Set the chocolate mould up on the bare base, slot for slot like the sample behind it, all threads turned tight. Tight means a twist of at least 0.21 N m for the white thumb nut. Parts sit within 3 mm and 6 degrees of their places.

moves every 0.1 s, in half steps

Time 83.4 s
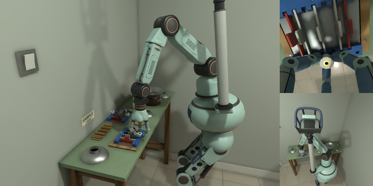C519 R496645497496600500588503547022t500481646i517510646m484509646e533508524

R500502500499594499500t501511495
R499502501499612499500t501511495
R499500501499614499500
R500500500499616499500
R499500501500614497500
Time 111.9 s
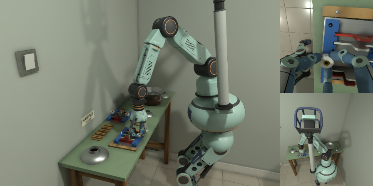C519 R496646497501600499431501572021t500481646i519506646m487512645e532509524

R500500500500494500500
Rm522475480
hold
Rt501524486i465492478m522475480
hold
Rt500514493i479494489m514486490
Rt500501499i498499499m502498499
Rt500498500i502501500m499501500
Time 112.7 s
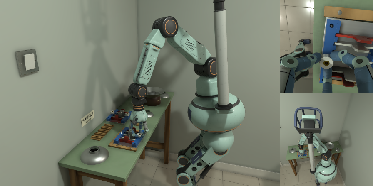C519 R496646497501600499427501569022t500480646i519506646m486511645e532509524

Rt500497500i502502500m497501500
hold
R500500500500500500500
hold
Rt500501500
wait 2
R500492500
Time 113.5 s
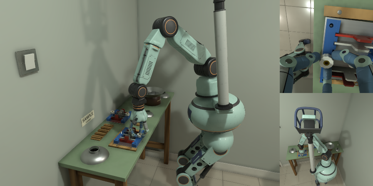C519 R496646497501600499428501569027t500478646i521508646m483512646e532509524

R501482504t500498500i501501500m499501500
R506470519500498500500
R512460535500494500500t500499500
R521460562500490500500t500499500i501501500m498501500
R529468589500486500500t500499500i501502500m497500500
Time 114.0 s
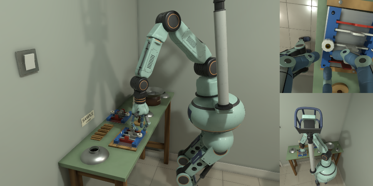C519 R499637505501600499425501566030t500477646i522509646m482513646e537501531

R537474607500484500500t500498501i501503501m496500501
R540478617500482500500
R542482618500482500500
R539484618501482499500t500499500i500501500
R536484618503482500500m499500500
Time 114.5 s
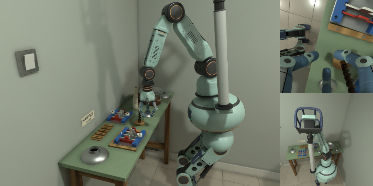C519 R509632536501600499415501553035t500474647i523512647m479513646e545491548

R533486618501484501500
R527486620500486500500i500501500
R519486623501486499500
R511486627503488500500
R509486627503488500500
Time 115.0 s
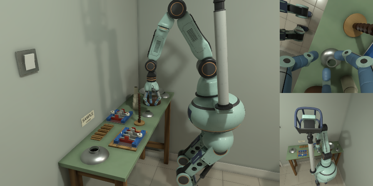C519 R516628569500600499409500541036t500474647i523513647m478513646e552486563

R504486625501490499500
R503486626501490499500
R501488628503490500500
R503490629503490500500
R503494629500490500500
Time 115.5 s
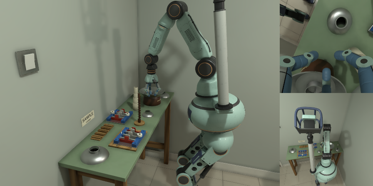C519 R518624603500600499405500531036t500474647i523513647m478513646e555488577

R503496629500490500500
R501498630503490500500
R501498630503490500500
R501500628503490500500
R503502629503490500500
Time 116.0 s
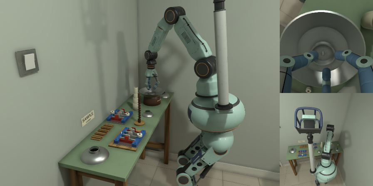C519 R519623638500600499402500522036t500474647i523513647m478513646e554495593

R504504628501490501500
R504506625501490501500
R504514625501490501500
R505526622501488499500
R506540618501488499500
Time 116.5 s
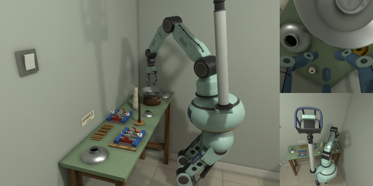C519 R521626672500600498401500512036t500474647i523513647m478513646e553510613

R505550611501488501500
R504556601501490501500
R505556587501490501500
R504550564
R503542545503496500500
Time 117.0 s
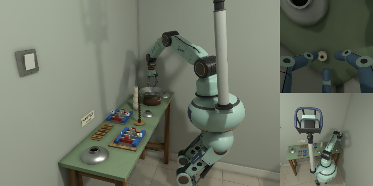C519 R523640697500600498400500503036t500474647i523513647m478513646e554534630

R500530524
R498518510501498501500
hold
hold
R500500500
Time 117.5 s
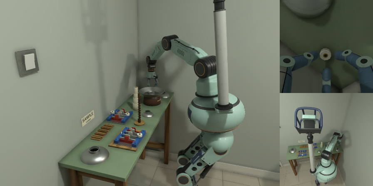C519 R522644700499600499400499501036t500474647i523513647m478513646e554539632

hold
R500502500
R500508503
R501518504
R501530504501500501500
R500536503t500505500i495497500m504497500
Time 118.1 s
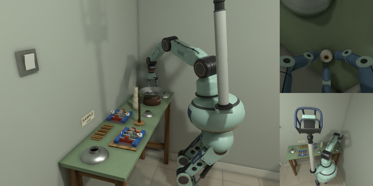C519 R523648701499600499400499501036t500474647i523513647m478513646e554542633

R499528501
R500518500t500505500
Rt500505500i495497500m504498500
Rt500505500i495497500m504498500
Rt500500499i499500500m504498500
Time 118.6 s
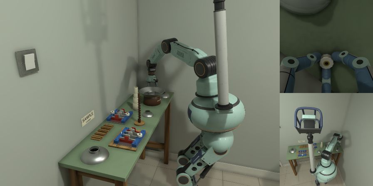C519 R523652701499600499400499501025t500480647i518510648m482510647e554545634

Rt500503498i494497497m505497498
R500500500t500508496i489494494m510494495
R499490499
R499476493500496500500i490494495m509495495
R496456477500486500500
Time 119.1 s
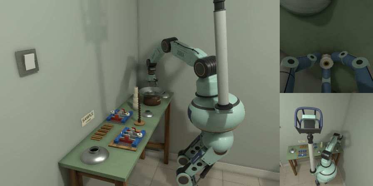C519 R522650701499600499400499500022t500481646i517510647m483510647e554542633

R492440459500476500500
R487432434500460500500
R482432414500448500500
R480430400499440499500
R479436393499438499500t500509497i488493494m510494495
